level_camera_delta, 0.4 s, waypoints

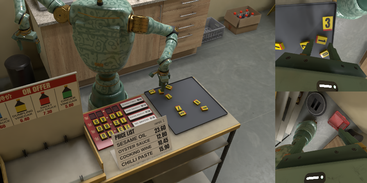R -626 1040 1479, 0 100 0, -97 0 22, 110. L 192 1288 1434, 0 100 0, -19 1 98, 48. Base. Camera 2140, 2 68 73, 100 -3 0

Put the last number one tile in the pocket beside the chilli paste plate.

R500500500 L499522500500500500500 B500500500
